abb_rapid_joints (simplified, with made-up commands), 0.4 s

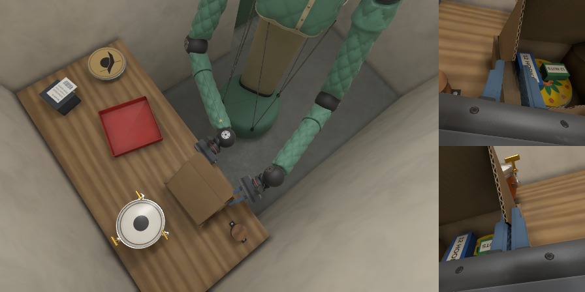R joints 16 15 -42 93 -62 -71 -95, 807 -135 926, 87 -48 -9, -48 -88 -3, 2. L joints 14 12 -16 92 50 -38 144, 866 84 935, 74 -59 -33, -63 -78 0, 23. Torso joints 890. Base. Camera 986 -14 2002, -29 -3 -96, -40 91 9
T_ROB_R: MoveAbsJ [15.6,15.0,-42.2,93.2,-61.8,-70.8,-94.7], v10, fine, tool0;
T_ROB_R: g_MoveTo 2.2;
T_ROB_L: MoveAbsJ [13.9,11.6,-16.2,92.5,49.8,-38.4,143.9], v10, fine, tool0;
T_ROB_L: g_MoveTo 22.8;
Set_torso [889.7];
Set_base [0.0,0.0,0.0];

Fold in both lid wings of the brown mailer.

T_ROB_R: MoveAbsJ [15.6,14.9,-42.1,93.2,-61.2,-70.9,-95.2], v10, fine, tool0;
T_ROB_R: g_MoveTo 0.5;
T_ROB_L: MoveAbsJ [15.4,17.2,-17.5,101.7,45.9,-49.0,144.5], v200, fine, tool0;
T_ROB_L: g_MoveTo 64.5;
Set_base [-0.1,-0.1,0.0];
